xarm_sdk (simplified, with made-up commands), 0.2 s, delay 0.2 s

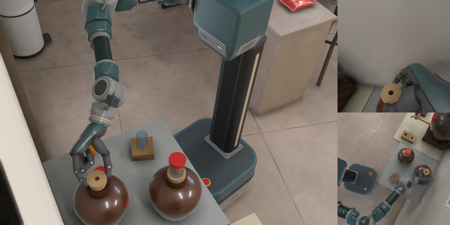R 693 213 189, 18 74 -65, 97 -24 0, 28, tips 15 17 124, 15 74 125, 6 45 63, -10 42 56, -22 42 51. Base. Camera 918 738 1059, -44 -50 -75, -77 64 3
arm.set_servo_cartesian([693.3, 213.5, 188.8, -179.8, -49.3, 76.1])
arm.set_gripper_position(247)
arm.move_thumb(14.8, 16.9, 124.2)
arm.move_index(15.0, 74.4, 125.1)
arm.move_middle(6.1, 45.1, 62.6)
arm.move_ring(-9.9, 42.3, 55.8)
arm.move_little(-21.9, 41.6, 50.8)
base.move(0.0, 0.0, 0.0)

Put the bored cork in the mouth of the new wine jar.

arm.set_servo_cartesian([692.7, 212.8, 173.7, -179.9, -49.3, 76.1])
arm.set_gripper_position(114)
arm.move_thumb(16.4, 37.7, 120.2)
arm.move_index(17.4, 53.8, 120.2)
arm.move_middle(6.1, 44.3, 63.2)
arm.move_ring(-10.0, 42.5, 55.7)
arm.move_little(-21.3, 41.7, 51.4)
